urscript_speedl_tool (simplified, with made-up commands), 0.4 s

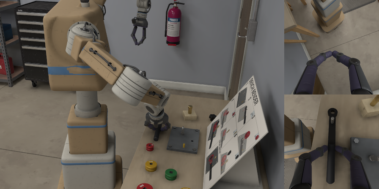R 80 722 1158, 10 82 57, 99 0 -17, 19, tips 0 -18 146, 0 17 147. L -18 532 1812, -13 97 -21, -86 -1 52, 0, tips 0 9 145, 0 -5 146. Base. Camera 1599, 1 43 90, 100 -1 0

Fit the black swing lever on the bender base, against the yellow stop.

right: speedl(in_tool([0.004, 0.002, -0.003, 0.00, 0.00, 0.00]), a=5)
right: rq_move(255)
right: set_thumb([0.000, 0.073, -0.043])
right: set_index([0.000, -0.104, -0.073])
left: speedl(in_tool([0.000, 0.000, 0.000, 0.00, 0.00, 0.00]), a=5)
left: rq_move(255)
left: set_thumb([0.000, 0.000, 0.000])
left: set_index([0.000, 0.000, 0.000])
set_base([0.000, 0.000, 0.000])
